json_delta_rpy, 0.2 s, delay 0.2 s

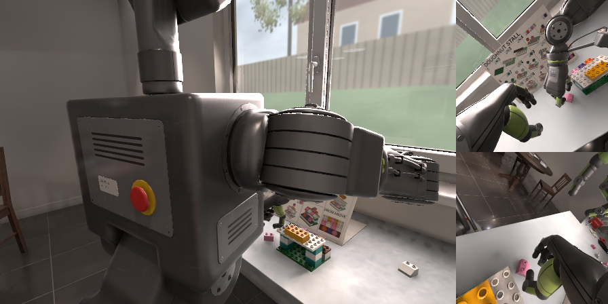R 429 4 800, 0 -1 -100, -20 98 -1, 14, tips 17 27 106, 18 68 107, 6 44 74, -10 40 66, -21 39 60. L 404 106 946, 0 0 -100, -94 34 0, 40, tips 15 -19 125, 24 -74 126, 6 -74 125, -10 -40 66, -21 -39 59. Base. Camera -236 -300 1234, 80 56 -22, 56 -82 -3

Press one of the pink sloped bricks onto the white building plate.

{"right": {"position": {"x": -1.1, "y": -0.5, "z": -3.0}, "rotation": {"roll": 0.0, "pitch": 0.0, "yaw": 2.0}}}
